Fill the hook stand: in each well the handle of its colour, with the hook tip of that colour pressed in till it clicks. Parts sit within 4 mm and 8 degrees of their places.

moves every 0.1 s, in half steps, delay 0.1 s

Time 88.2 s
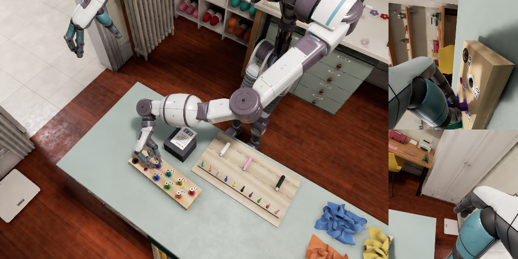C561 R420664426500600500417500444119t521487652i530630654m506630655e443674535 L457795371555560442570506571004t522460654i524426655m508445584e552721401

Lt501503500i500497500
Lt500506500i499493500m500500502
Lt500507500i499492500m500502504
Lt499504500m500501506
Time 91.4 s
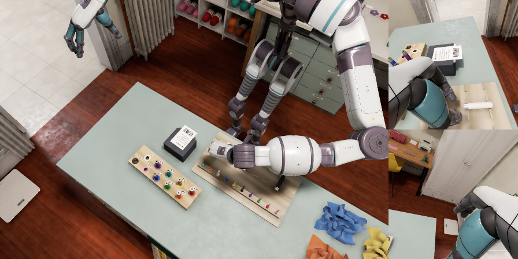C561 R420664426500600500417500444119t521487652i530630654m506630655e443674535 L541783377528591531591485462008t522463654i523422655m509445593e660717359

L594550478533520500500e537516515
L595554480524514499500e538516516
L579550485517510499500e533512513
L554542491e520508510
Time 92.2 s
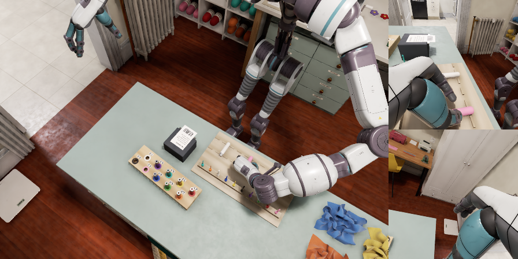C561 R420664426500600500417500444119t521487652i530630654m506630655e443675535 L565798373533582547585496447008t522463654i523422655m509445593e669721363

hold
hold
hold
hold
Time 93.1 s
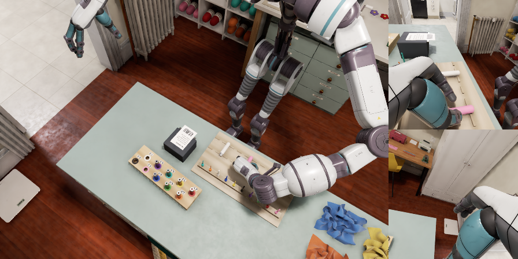C561 R420664426500600500417500444119t521487652i530630654m506630655e443674535 L565800373533582547585496448008t522463654i523422655m509445593e668722363

L500528500
L500522500t500497500i500502500
L500512500t500494500i501505500
L500504500i501505500
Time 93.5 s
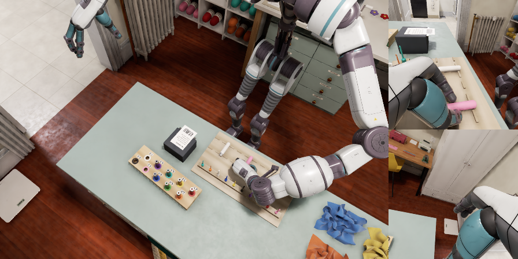C561 R420664426500600500417500444119t521487652i530630654m506630655e443674535 L565806373533582547585496448007t522461654i523423655m509445593e667724364

Lt499494500i500506500
L501504502t499496499i500503499m500500499
Lt500493498i501506498m500500497
Lt500489496i501509497m500501496
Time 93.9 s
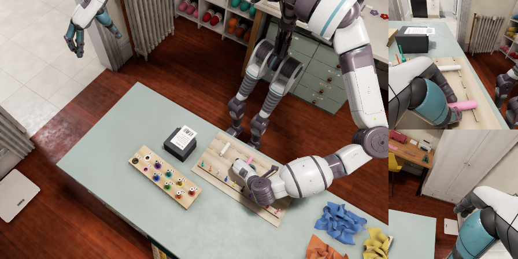C561 R420664426500600500417500444119t521487652i530630654m506630655e443675535 L565805373533582547585496447003t522459654i524426655m509445593e667724364

L501500502m500500496
L498482501t500488496i502510497m500500496
L493456500t500489497m500500496
L475430497498498501500t501493498i501507498m500500496
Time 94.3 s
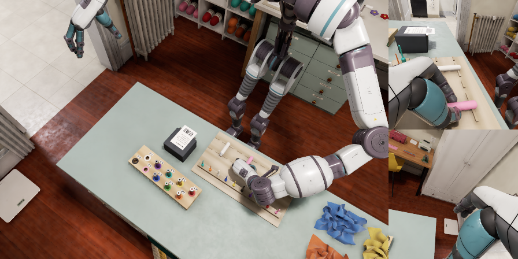C561 R420664425500600500417500444119t521487652i530630654m506630655e443675534 L564802373533582547585496447001t521457653i524426655m509446587e668723363

L454420495494496499500t501495499i500505499m500500496e484470482
L429418496487492500500m500500497e470470478
L414422496480488500500e465472477
L411434495471484502500e465474481
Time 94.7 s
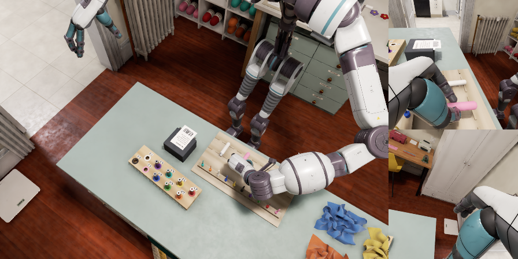C561 R420664426500600500417500444119t521487652i530630654m506630655e443675534 L553787372531585542587492451002t521458653i524426655m509446583e663717359

L414442496466480501500t501493498i501506498
L415446497461478502500i501507498
L417456501458476502500t501491498i501508498m500499498
L416462499457476503500m500499497
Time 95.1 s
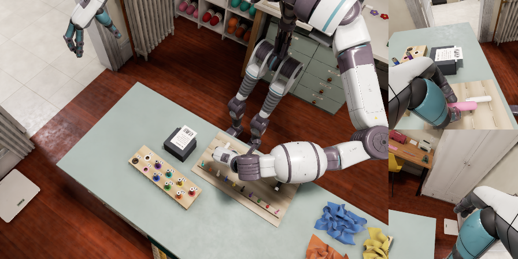C561 R420664426500600500417500444119t521487652i530630654m506630655e443675534 L535776370527593524593482467002t521458653i524426655m509446583e655712356

L412464500455476504500t502490497i502510497
L413468501455476504500t502489497m500500498
L411472503456478501500
L410476501456478501500
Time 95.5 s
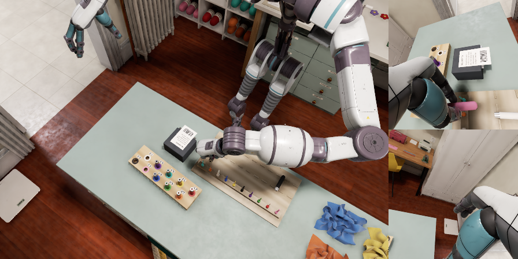C561 R420664426500600500417500444119t521487652i530630654m506630655e443674534 L515768369524597496597476493001t522457653i524427655m509445579e640709354

L407480501454476503500
L407486501454476503500e389496507
L406490502456476501500e381496516
L404496503456478501500e375500525
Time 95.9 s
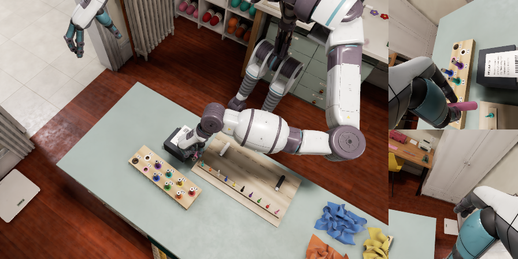C561 R420664426500600500417500444119t521487652i530630654m506630655e443675534 L496764368526592471596479517001t522457653i525427655m509445579e617709355

L403500501454478503500e371502536
L404508503454476503500e368504545
L405512505454476500500
L402518504454478500500
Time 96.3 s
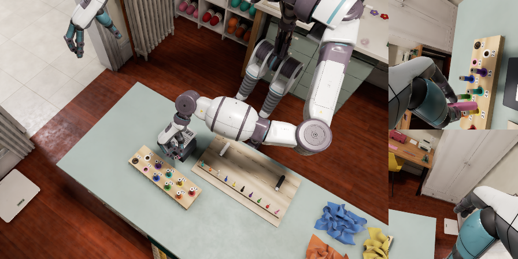C561 R420664426500600500417500444119t521487652i530630654m506630655e443674534 L478764367531582452592487536001t522457653i525427655m509445579e591709364

L400528504457480500500
L398542505463482501500t503490497
L398552505467484500500e377516602
L408566505474488499500e394522604
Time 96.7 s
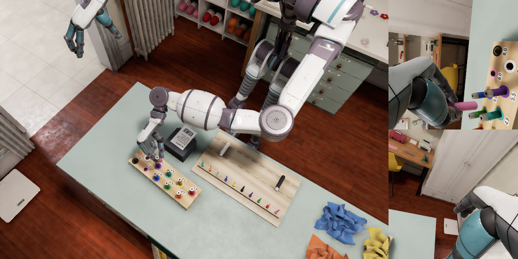C561 R420664426500600500417500444119t521487652i530630654m506630655e443674534 L455771367540565435585500553001t522457653i525427655m509445579e564712383

L424574506483494501500e416528597
L454572503491498502500e451530571
L480556500
L496534498
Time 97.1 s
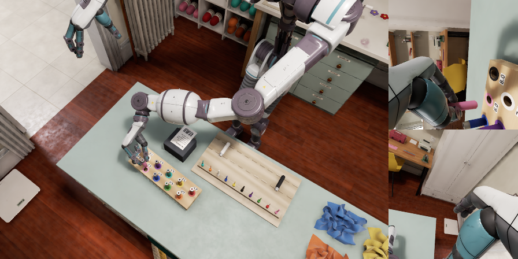C561 R420664426500600500417500444119t521487652i530630654m506630655e443674534 L444782367543560432583504556001t523457653i525427655m509445579e551717399

hold
Lt501491498i500508497
L501502502500502500500t501494498i500505498
Lt501495499i500504499m500500502
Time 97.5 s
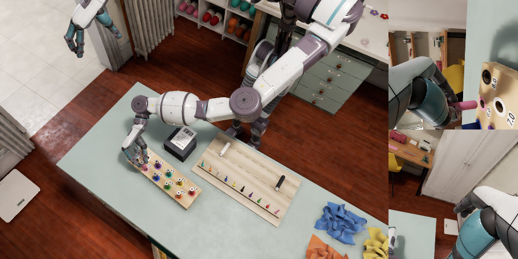C561 R420664425500600500417500444119t521487652i530630654m506630655e443675534 L444785367542560432583505555002t523458653i524427655m509445579e551718399

Lm500500503
Lm500500503
Lm500500503
L502502499
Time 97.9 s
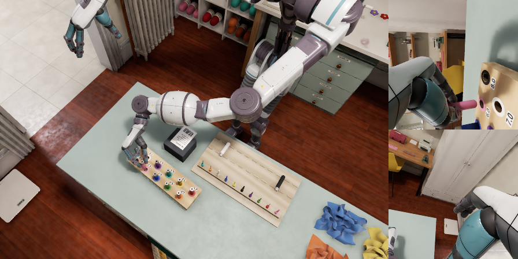C561 R420664426500600500417500444119t521487652i530630654m506630655e443675534 L444785368542560431583505555002t523458654i524426655m509445582e552718399

L503506498
L504512499497500500500
L503514500
L501516502
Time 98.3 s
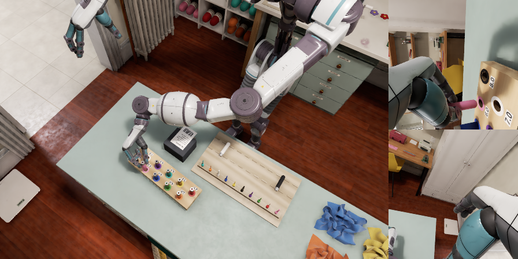C561 R420664426500600500417500444119t521487652i530630654m506630655e443675534 L444787367542559431583505555002t523458654i524426655m509445583e552719400

L500514500
L500514500
L500508500
hold
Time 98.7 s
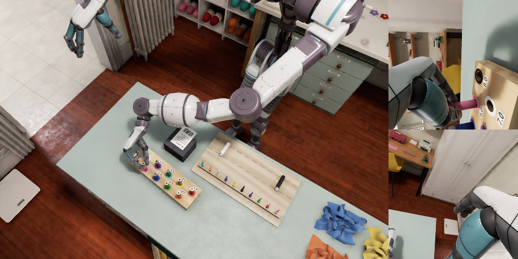C561 R420664426500600500417500444119t521487652i530630654m506630655e443675534 L445789367542559431583505555002t523458654i524426655m509445583e552720401

hold
L500508500
L500518500
L500522500
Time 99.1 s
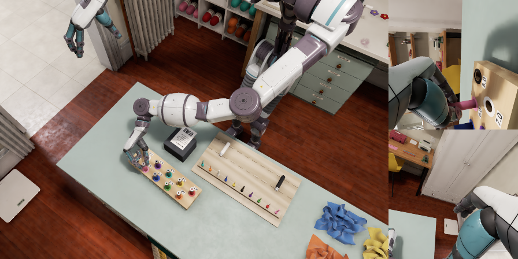C561 R420664426500600500417500444119t521487652i530630654m506630655e443675534 L445791367542559431583505555002t523458654i524426655m509445583e551721401

L498520501t500496499i501506498
L500516500
L500514500t500497499i501504499
L500506500t500498500i500501500
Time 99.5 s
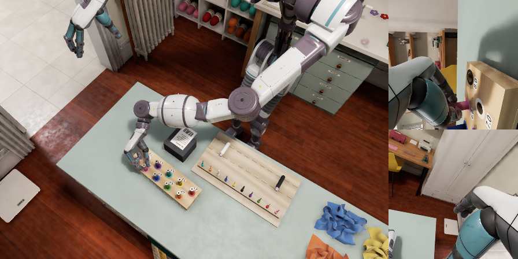C561 R420664426500600500417500444119t521487652i530630654m506630655e443675534 L445794367542559431583505555002t523458654i524426655m509445584e551723403

L500502503t501500500i500499500
Lt501500500i500499500
Lt501501500i500499500
Lt500501500i499498500
